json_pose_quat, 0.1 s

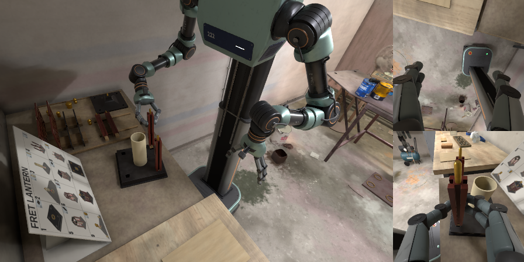R 374 -138 1037, 32 80 -51, 94 -35 5, 18, tips 0 -18 144, 12 18 146, -12 16 146. L 269 287 1055, 0 0 -100, 0 -100 0, 126, tips 0 75 145, 12 -74 147, -12 -74 147. Base. Camera 804 472 1669, -58 -47 -67, -70 71 11
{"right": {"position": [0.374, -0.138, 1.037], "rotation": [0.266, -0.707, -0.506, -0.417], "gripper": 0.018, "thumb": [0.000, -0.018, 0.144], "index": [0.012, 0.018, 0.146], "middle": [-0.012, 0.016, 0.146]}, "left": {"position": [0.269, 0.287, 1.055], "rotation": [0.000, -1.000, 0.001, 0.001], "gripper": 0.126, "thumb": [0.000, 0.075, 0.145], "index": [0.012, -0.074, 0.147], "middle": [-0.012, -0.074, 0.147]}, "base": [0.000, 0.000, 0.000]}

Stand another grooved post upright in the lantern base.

{"right": {"position": [0.373, -0.137, 1.032], "rotation": [0.268, -0.709, -0.505, -0.413], "gripper": 0.004, "thumb": [0.000, 0.004, 0.134], "index": [0.012, -0.002, 0.137], "middle": [-0.012, -0.005, 0.137]}, "left": {"rotation": [0.001, -1.000, 0.001, 0.002]}}
